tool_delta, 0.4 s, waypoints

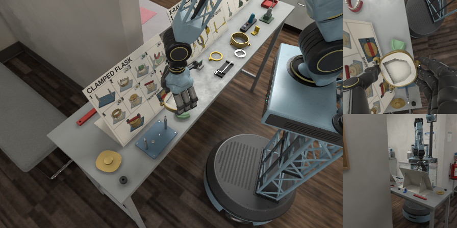R 22 762 592, 1 100 1, 58 0 -81, 90, tips 0 -61 176, 30 58 178, 0 53 178, -30 49 178. Base. Camera 924, 0 83 56, 100 0 0

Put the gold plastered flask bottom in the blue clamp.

R381528511500499515485t500523498i500483499m500485499r500490499 B500500500
